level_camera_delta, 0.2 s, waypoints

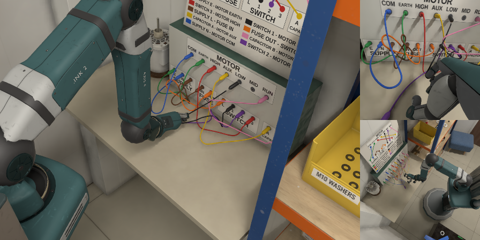R -39 861 867, -18 80 57, 94 -4 35, 27, tips 18 28 106, 14 96 104, 7 43 74. Base. Camera 1717, 1 70 72, 100 -1 0

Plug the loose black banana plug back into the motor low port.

R485513499496499504474t500500500i509448488m500501499 B500500500
